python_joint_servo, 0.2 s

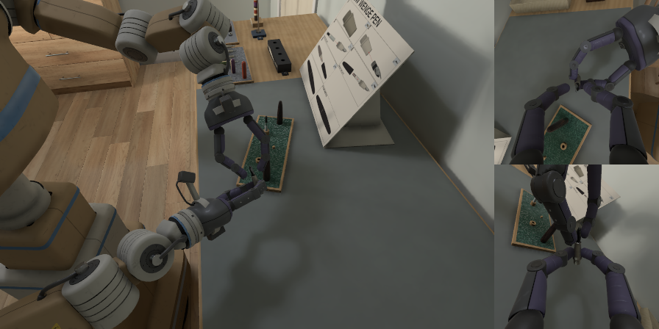R joints 35 17 -35 84 -26 -11 83, 578 -29 113, 66 72 -20, 65 -42 64, 7, tips 0 -11 146, 0 13 146. L joints 69 2 -35 57 -73 -35 131, 570 -5 139, 37 -56 -74, -91 -38 -16, 21, tips 0 19 146, 0 -19 146. Torso joints 459. Base. Camera 601 -396 560, -7 69 -72, 100 5 -5
right.servo_j([0.606, 0.292, -0.619, 1.458, -0.448, -0.199, 1.457])
right.gripper.move(0.007)
right.move_thumb(0.000, -0.011, 0.146)
right.move_index(0.000, 0.013, 0.146)
left.servo_j([1.204, 0.032, -0.603, 0.994, -1.277, -0.609, 2.288])
left.gripper.move(0.021)
left.move_thumb(0.000, 0.019, 0.146)
left.move_index(0.000, -0.019, 0.146)
torso.move(0.459)
base.move(0.000, 0.000, 0.000)

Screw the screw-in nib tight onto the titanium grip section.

right.gripper.move(0.000)
right.move_thumb(0.000, 0.009, 0.136)
right.move_index(0.000, -0.017, 0.129)
left.servo_j([1.184, 0.002, -0.523, 0.972, -1.295, -0.675, 2.543])
